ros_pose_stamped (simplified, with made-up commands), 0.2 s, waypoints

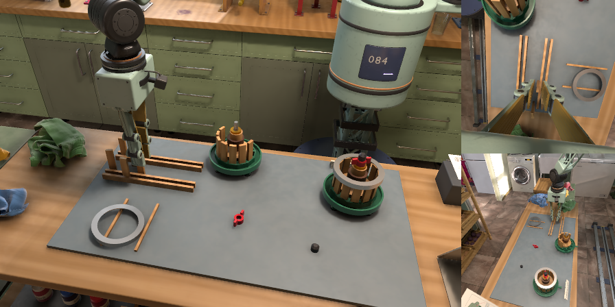R 665 -631 88, 0 0 -100, 100 -6 0, 22. Camera 1368 -293 687, -77 -12 -62, -17 99 1
pose: {position: {x: 0.6653, y: -0.6314, z: 0.0884}, orientation: {x: -0.726, y: -0.687, z: 0.000, w: 0.002}}
gripper: {position: 0.0221}

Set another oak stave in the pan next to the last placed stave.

pose: {position: {x: 0.6654, y: -0.6314, z: 0.0885}, orientation: {x: -0.726, y: -0.687, z: 0.000, w: 0.001}}
gripper: {position: 0.0001}
